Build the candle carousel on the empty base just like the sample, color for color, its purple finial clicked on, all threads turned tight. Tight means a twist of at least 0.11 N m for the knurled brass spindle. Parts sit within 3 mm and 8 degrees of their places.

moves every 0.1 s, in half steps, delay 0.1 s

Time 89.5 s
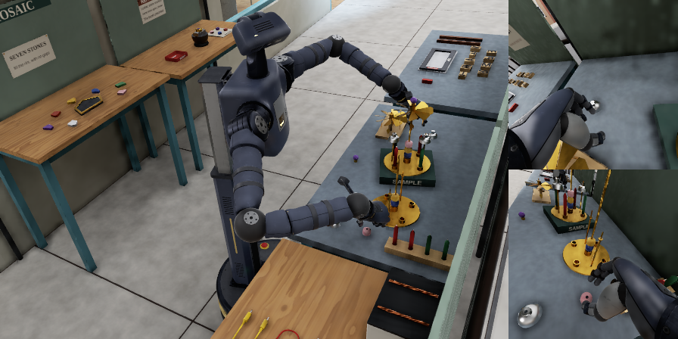C536 R564760528486593534592500538038t515521624i524573626m506574626r490540566l478539560e472712483 L647754662504599485403501477023t515479625i515427626m507456574r490459566l479460559e569684721

L574502517520502505500
L549502510514500504500
L522502506
L505500503503500499500
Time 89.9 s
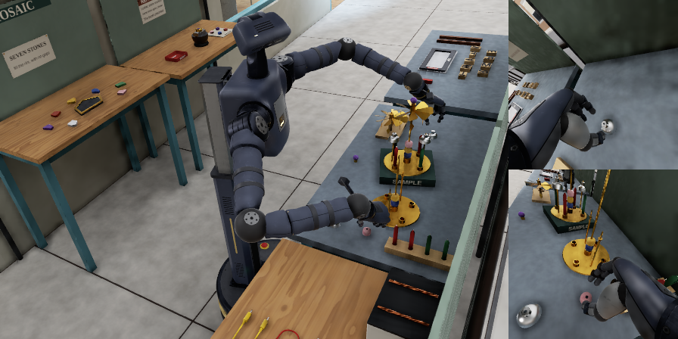C536 R564760528486593535592500538038t515521624i524573626m506574626r490540566l478539560e472712483 L664755666500600499402499478023t515479625i515427626m507456574r490459566l479460559e578683709

hold
L498500499
hold
hold
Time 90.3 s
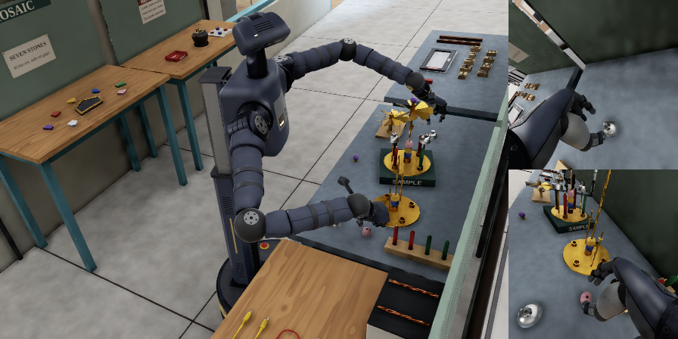C536 R564760528486593535592500538038t515521624i524573626m506574626r490540566l478539560e472712483 L664755667500600500402500478023t515479625i515427626m507456574r490459566l479460559e578684709

hold
L498502499
hold
hold
hold
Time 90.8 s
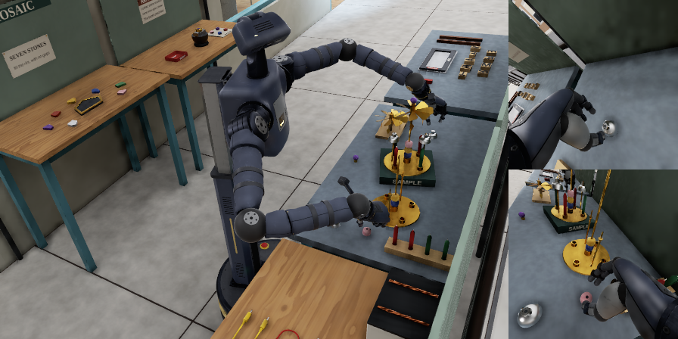C536 R564760528486593535592500538038t515521624i524573626m506574626r490540566l478539560e472712483 L664755666500600500402500478023t515479625i515427626m507456574r490459566l479460559e578684709

R498518499
R497536501
R499544502
R500542500
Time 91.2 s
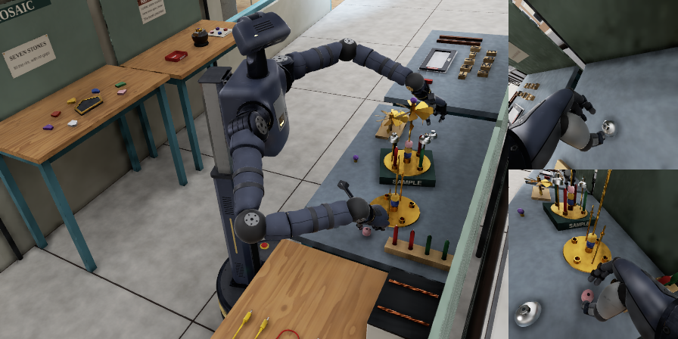C536 R564764528486593535592500538038t515521624i524573626m506574626r490540566l478539560e472713484 L664755666500600500402500478023t515479625i515427626m507456574r490459566l479460559e578684709

R500532500
R500522500
hold
hold
